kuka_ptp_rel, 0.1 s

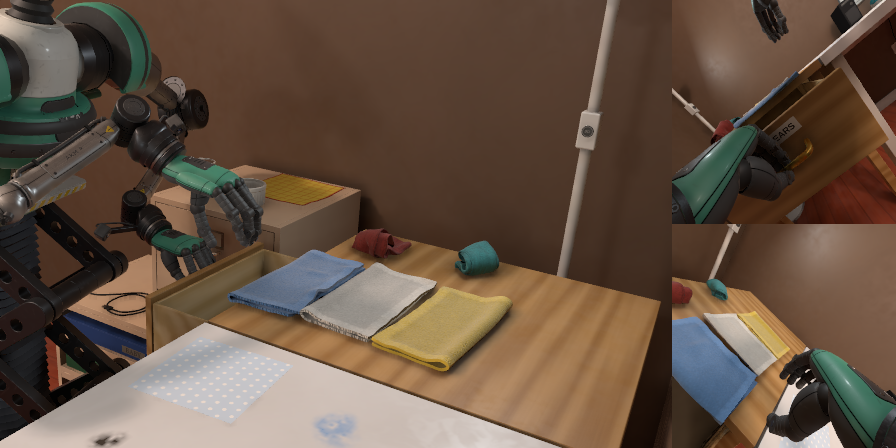R joints 53 48 -51 138 17 -90 63, 488 -112 303, 27 1 -96, 96 3 27, 50, tips 15 14 124, 21 79 125, 4 80 125, -13 80 121, -28 82 109. L joints 28 64 -91 131 -59 -60 102, 322 108 88, 46 -15 -87, -82 29 -49, 1, tips 16 -40 124, 20 -56 126, 3 -55 125, -13 -55 122, -28 -51 108. Torso joints 167. Base. Camera 873 -1017 670, -23 92 -33, 96 26 7

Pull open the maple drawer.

R: PTP_REL {A1 0.01, A2 -0.02, A3 -0.01, A4 0.06, A5 -0.03, A6 -0.07, A7 0.01}
R: GRIP(50.5)
L: PTP_REL {A1 -0.64, A2 0.43, A3 -0.35, A4 0.29, A5 -1.06, A6 -0.38, A7 0.43}
L: GRIP(0.0)
